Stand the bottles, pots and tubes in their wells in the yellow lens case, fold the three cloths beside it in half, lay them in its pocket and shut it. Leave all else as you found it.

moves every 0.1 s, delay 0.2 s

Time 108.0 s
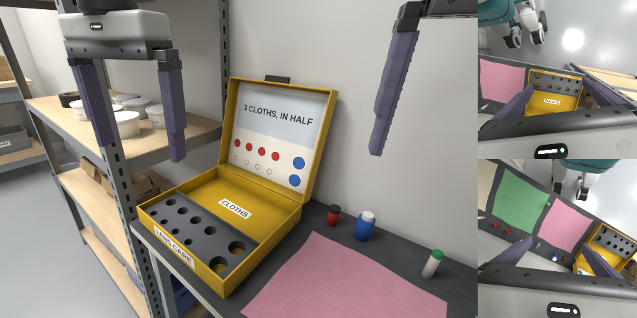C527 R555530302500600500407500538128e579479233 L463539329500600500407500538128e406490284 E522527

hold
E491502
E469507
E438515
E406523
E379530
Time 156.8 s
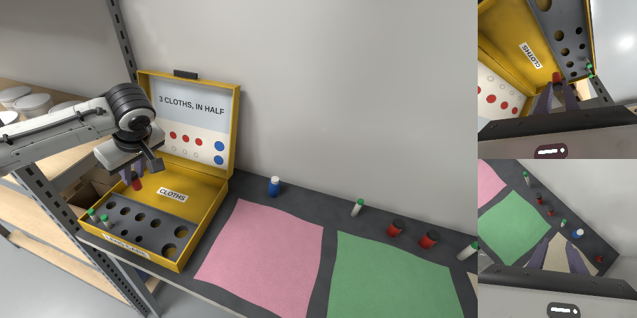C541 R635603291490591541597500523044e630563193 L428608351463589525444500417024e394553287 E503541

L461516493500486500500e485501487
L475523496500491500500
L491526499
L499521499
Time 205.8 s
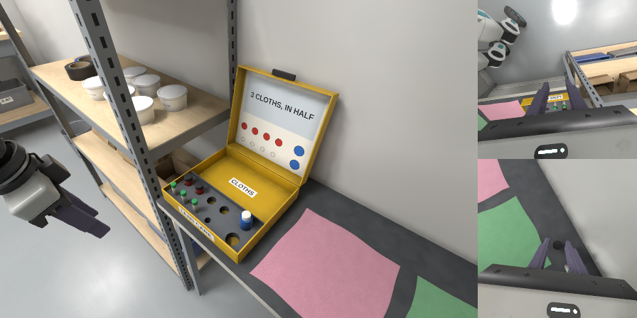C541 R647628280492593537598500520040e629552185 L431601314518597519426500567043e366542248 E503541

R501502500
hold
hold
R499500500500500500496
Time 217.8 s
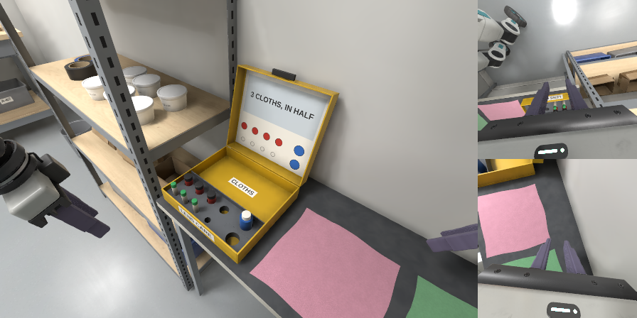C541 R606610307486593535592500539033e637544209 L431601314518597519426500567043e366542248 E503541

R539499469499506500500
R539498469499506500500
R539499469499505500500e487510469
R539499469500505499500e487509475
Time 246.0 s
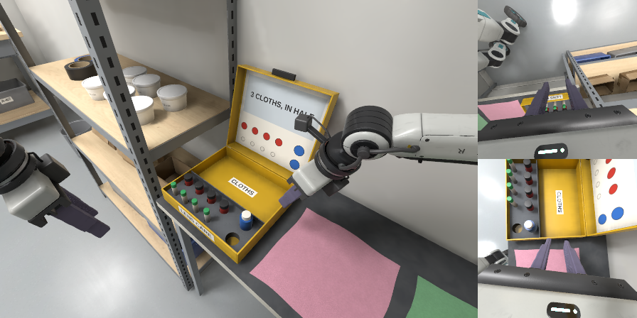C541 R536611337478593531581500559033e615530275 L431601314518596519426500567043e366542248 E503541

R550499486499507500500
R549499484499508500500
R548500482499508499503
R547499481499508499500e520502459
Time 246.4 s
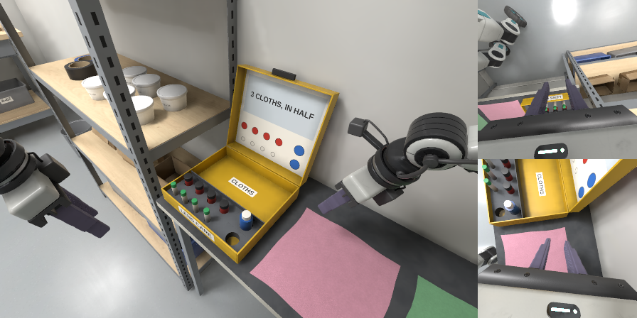C541 R559611332481593532587500549036e628532259 L431600314518597519426500567043e366542248 E503541

R547499479499507499500
R546499477499507499500
R546499476498508499500
R545499475498509500500
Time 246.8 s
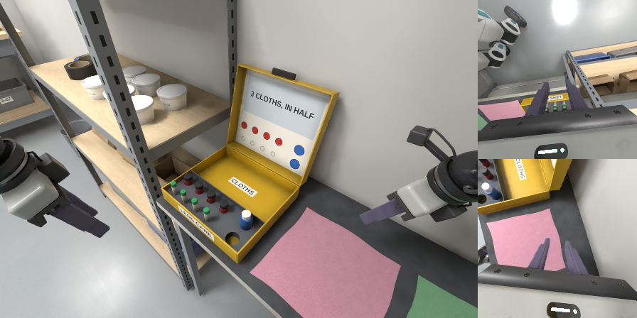C541 R582610321486593534593500538039e636535239 L431600314518597519426500567043e366542248 E503541

R544500473499508500504
R544500472499508499500
R544499472499508499505
R543499471499508499500
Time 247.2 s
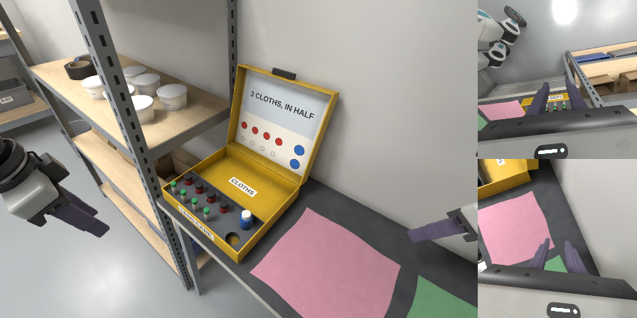C541 R600610311490594534596500527039e638541218 L431600314518597519426500567043e366542248 E503541

R542499470499508500500
R541500469499508500500e490512463
R541500469499508499500e488514466
R541499469499508499503
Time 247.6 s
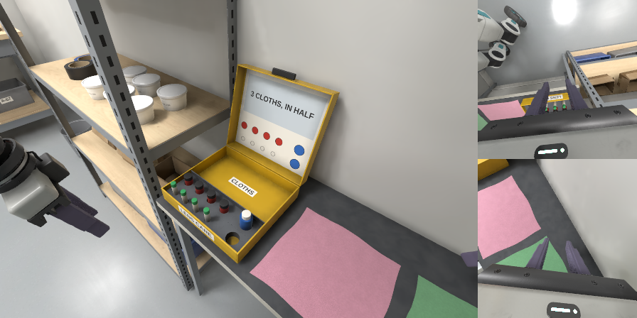C541 R621609296495594534599501514044e635547199 L431600314518597519426500567043e366542248 E503541

R541499469499508500504
R541499468498509500500
R541499469499509499500e488507478
R540499468499508499500e489507482
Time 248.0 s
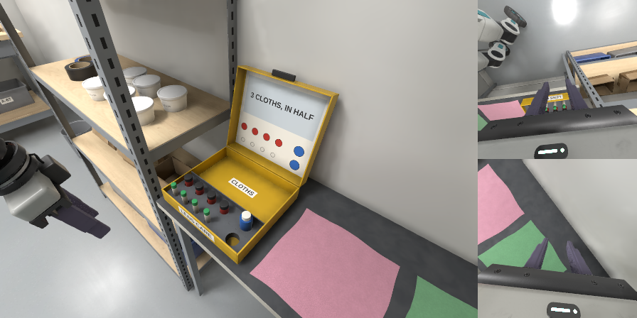C541 R640609282499594533600501501048e629551186 L431601314518597519426500567043e366542248 E503541

R541499468499508500500e490505484
R541499468499508500503e492502488
R541499468499508500500e493502490
R540502469499508500500e495501493
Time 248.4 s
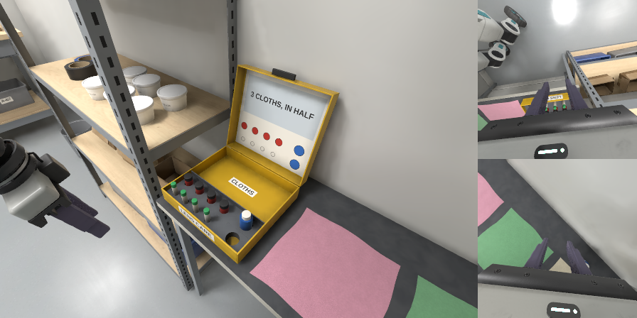C541 R656608270503595532600501490051e625553178 L431600314518597519426500567043e366542248 E503541

R539506472499508499500e497501496
R530515481499506499500e499501499
R518522491499503499500e501502502
R509520498e501502502
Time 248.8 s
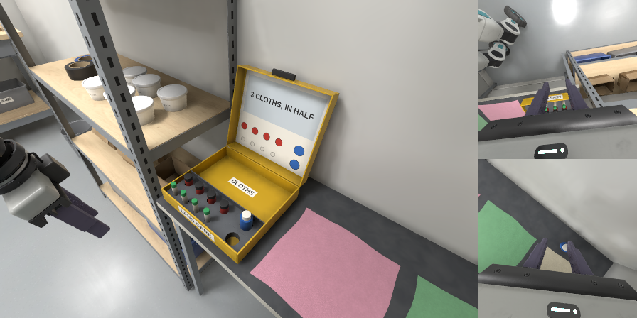C541 R673610257506595531598501479051e623554177 L431601314518597519426500567043e366542248 E503541

R503513501e501502502
R501506501e500502501
R500502501
hold
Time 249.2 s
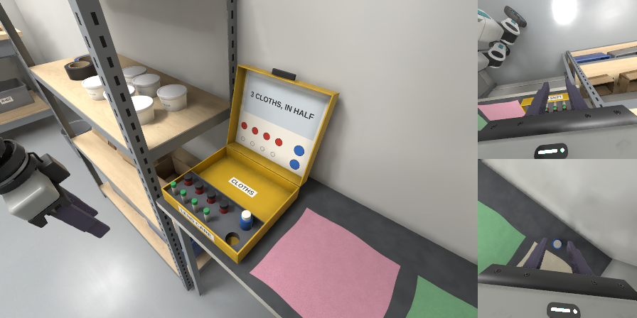C541 R676618256507595530597500477051e624555177 L431601314518597519426500567043e366542248 E503541

hold
hold
R500504500
R500509500
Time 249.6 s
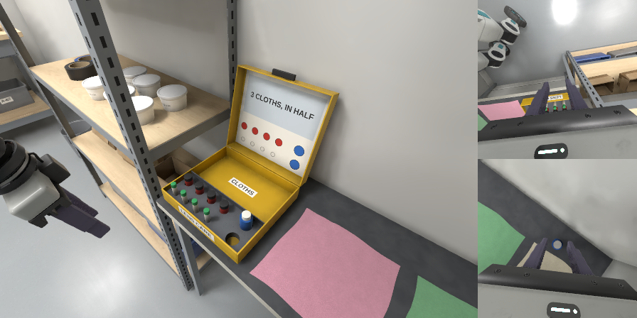C541 R676618256507595530597500477051e624555177 L431601314518597519426500567043e366542248 E503541

R501514500
R501518500
R501519500
R500517500e499506501
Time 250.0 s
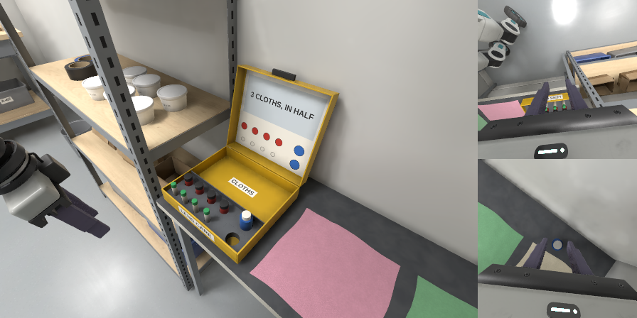C541 R676625256507595530597500477051e624555178 L431601314518597519426500567043e366542248 E503541

R500512500
R500507500
R500503500
hold
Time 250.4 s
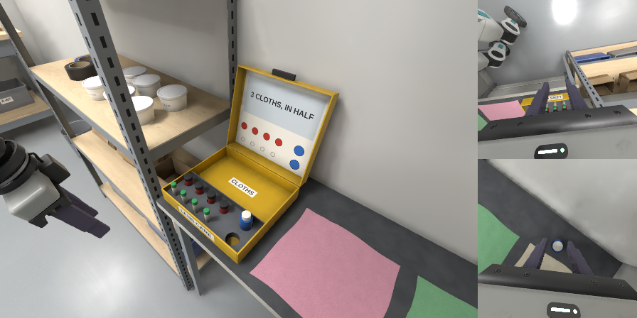C541 R677630256507595530597500477051e624557178 L431601314518597519426500567043e366542248 E503541

hold
R500500500500501500496
hold
hold
hold
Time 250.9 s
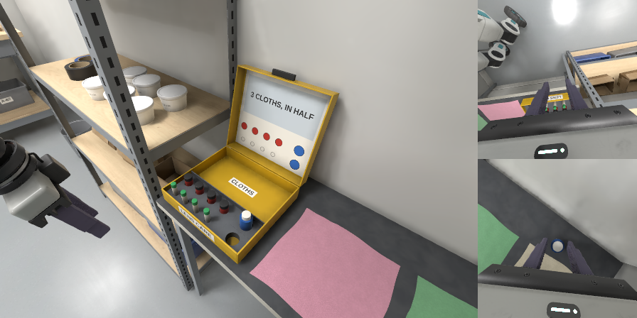C541 R677630256508595530597500476051e624557178 L431601314518597519426500567043e366542248 E503541

R500500500500500500496
hold
R500500500500500500496
hold
